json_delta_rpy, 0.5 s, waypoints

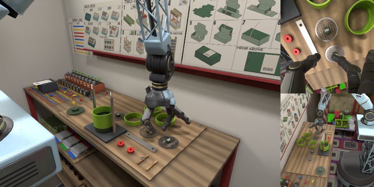R 603 -37 863, 1 -1 -100, 90 -43 1, 33, tips 0 -33 176, 30 123 158, 0 23 178, -30 124 157. Base. Camera 81 -400 1275, 69 62 -38, 66 -75 -2

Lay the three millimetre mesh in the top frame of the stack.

{"arm": {"position": {"x": 25.9, "y": -36.1, "z": -22.6}, "rotation": {"roll": 0.4, "pitch": 0.2, "yaw": 0.0}, "grip": 0.11, "thumb": {"thumb_x": 0.0, "thumb_y": 11.2, "thumb_z": -1.9}, "index": {"index_x": 0.0, "index_y": 0.6, "index_z": -0.8}, "middle": {"middle_x": 0.0, "middle_y": -8.1, "middle_z": -2.3}, "ring": {"ring_x": 0.0, "ring_y": -0.8, "ring_z": 1.6}}, "base": {"forward": 0.1, "left": 0.0, "turn_left": 0.0}}
